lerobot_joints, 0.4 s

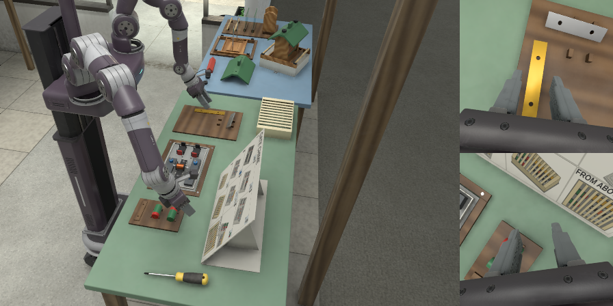R joints 41 49 38 63 -136 -37 -123, 465 -419 115, 30 30 -91, 70 -72 0, 44. L joints 22 17 94 69 161 34 0, 384 276 60, 55 3 -83, 4 -100 0, 42. Torso joints 883. Base. Camera 701 -1195 1074, -10 74 -66, 98 17 5
{"right_j1.pos": 41.4, "right_j2.pos": 48.9, "right_j3.pos": 37.8, "right_j4.pos": 62.8, "right_j5.pos": -135.5, "right_j6.pos": -37.1, "right_j7.pos": -123.2, "right_grip.pos": 47, "left_j1.pos": 22.4, "left_j2.pos": 17.3, "left_j3.pos": 94.1, "left_j4.pos": 68.9, "left_j5.pos": 160.6, "left_j6.pos": 34.1, "left_j7.pos": -0.5, "left_grip.pos": 45, "t1.pos": 882.7, "forward.pos": 0.0, "left.pos": 0.0, "turn_left.pos": 0.0}

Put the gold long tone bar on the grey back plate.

{"right_j1.pos": 41.4, "right_j2.pos": 49.2, "right_j3.pos": 36.0, "right_j4.pos": 64.7, "right_j5.pos": -135.3, "right_j6.pos": -36.9, "right_j7.pos": -123.6, "right_grip.pos": 48, "left_j1.pos": 20.9, "left_j2.pos": 28.5, "left_j3.pos": 85.7, "left_j4.pos": 68.4, "left_j5.pos": 163.0, "left_j6.pos": 36.3, "left_j7.pos": -1.7, "left_grip.pos": 45, "t1.pos": 879.6, "forward.pos": 0.0, "left.pos": 0.1, "turn_left.pos": 0.0}
